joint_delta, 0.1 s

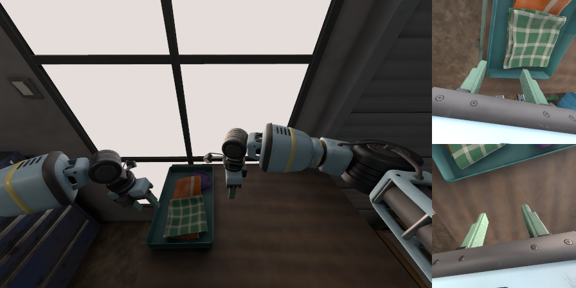R joints 97 21 -92 95 84 -86 -16, 454 -55 172, 0 0 -100, 100 0 0, 60. L joints 88 62 -88 118 87 -72 54, 392 240 151, -1 -25 -97, -1 -97 25, 60. Torso joints 496. Base. Head 0 38. Camera 128 0 633, 79 0 -61, 0 -100 0

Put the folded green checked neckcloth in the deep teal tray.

done
